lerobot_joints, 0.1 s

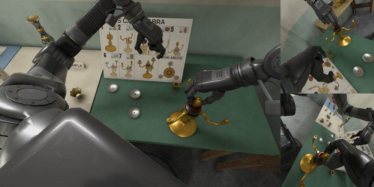R joints 104 29 -104 110 119 -48 -39, 344 19 216, 0 0 -100, -30 95 0, 20, tips 15 30 124, 24 66 125, 6 65 125, -10 42 56, -21 41 51. L joints 45 53 -24 104 95 -92 -41, 423 259 222, 0 0 -100, -20 98 0, 40, tips 15 -9 116, 15 -84 117, 6 -44 74, -10 -40 66, -21 -39 59. Torso joints 294. Base. Head 35 57. Camera 68 42 610, 41 32 -85, 58 -82 -2
{"right_j1.pos": 103.7, "right_j2.pos": 28.9, "right_j3.pos": -104.0, "right_j4.pos": 110.0, "right_j5.pos": 119.2, "right_j6.pos": -47.7, "right_j7.pos": -39.0, "right_grip.pos": 21, "right_thumb_x.pos": 15.1, "right_thumb_y.pos": 29.9, "right_thumb_z.pos": 124.2, "right_index_x.pos": 23.9, "right_index_y.pos": 65.8, "right_index_z.pos": 124.9, "right_middle_x.pos": 6.0, "right_middle_y.pos": 64.6, "right_middle_z.pos": 125.4, "right_ring_x.pos": -9.6, "right_ring_y.pos": 41.8, "right_ring_z.pos": 56.2, "right_little_x.pos": -21.5, "right_little_y.pos": 40.7, "right_little_z.pos": 51.3, "left_j1.pos": 45.2, "left_j2.pos": 53.0, "left_j3.pos": -23.6, "left_j4.pos": 104.2, "left_j5.pos": 95.0, "left_j6.pos": -92.3, "left_j7.pos": -41.0, "left_grip.pos": 41, "left_thumb_x.pos": 15.3, "left_thumb_y.pos": -9.2, "left_thumb_z.pos": 115.6, "left_index_x.pos": 15.2, "left_index_y.pos": -84.1, "left_index_z.pos": 116.5, "left_middle_x.pos": 6.4, "left_middle_y.pos": -43.7, "left_middle_z.pos": 73.9, "left_ring_x.pos": -9.9, "left_ring_y.pos": -40.4, "left_ring_z.pos": 65.9, "left_little_x.pos": -21.2, "left_little_y.pos": -38.9, "left_little_z.pos": 59.3, "t1.pos": 294.4, "forward.pos": 0.0, "left.pos": 0.0, "turn_left.pos": 0.0, "pan.pos": 35.3, "tilt.pos": 56.6}

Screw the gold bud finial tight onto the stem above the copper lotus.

{"right_j1.pos": 112.5, "right_j2.pos": 29.5, "right_j3.pos": -113.4, "right_j4.pos": 118.1, "right_j5.pos": 104.9, "right_j6.pos": -34.0, "right_j7.pos": -7.7, "right_grip.pos": 6, "right_thumb_x.pos": 17.0, "right_thumb_y.pos": 41.8, "right_thumb_z.pos": 121.2, "right_index_x.pos": 22.9, "right_index_y.pos": 60.5, "right_index_z.pos": 123.8, "right_middle_x.pos": 5.9, "right_middle_y.pos": 59.0, "right_middle_z.pos": 123.1, "right_ring_x.pos": -10.6, "right_ring_y.pos": 42.8, "right_ring_z.pos": 55.4, "right_little_x.pos": -21.4, "right_little_y.pos": 41.6, "right_little_z.pos": 50.4, "left_j1.pos": 45.1, "left_j2.pos": 53.0, "left_j3.pos": -23.7, "left_j4.pos": 104.1, "left_j5.pos": 94.9, "left_j6.pos": -92.3, "left_j7.pos": -41.2, "left_grip.pos": 42, "left_thumb_x.pos": 15.2, "left_thumb_y.pos": -9.1, "left_thumb_z.pos": 115.6, "left_index_x.pos": 15.2, "left_index_y.pos": -84.3, "left_index_z.pos": 116.5, "left_middle_x.pos": 6.5, "left_middle_y.pos": -43.2, "left_middle_z.pos": 73.7, "left_ring_x.pos": -10.0, "left_ring_y.pos": -40.4, "left_ring_z.pos": 65.2, "left_little_x.pos": -20.9, "left_little_y.pos": -39.5, "left_little_z.pos": 58.7, "t1.pos": 294.8, "forward.pos": 0.0, "left.pos": -0.1, "turn_left.pos": 0.0, "pan.pos": 35.3, "tilt.pos": 56.6}
